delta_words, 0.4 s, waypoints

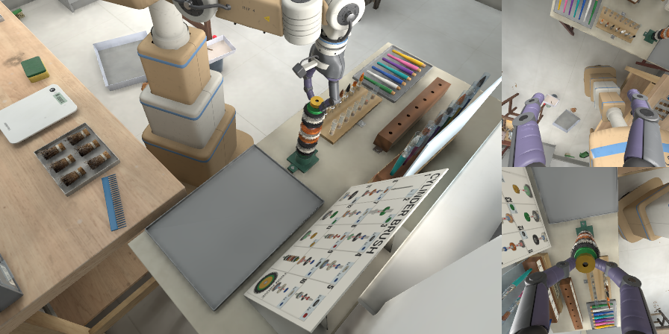R 160 556 558, 0 100 0, -53 0 85, 25, tips 0 -21 146, 0 20 146. L 198 254 1037, 0 100 0, -37 0 -93, 126, tips 0 75 146, 0 -74 147. Base. Camera 804, 0 83 55, 100 -1 0

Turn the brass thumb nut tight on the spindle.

R left 1 cw 52 close 15t500513496i500480492 L tipaway 0 B500500500
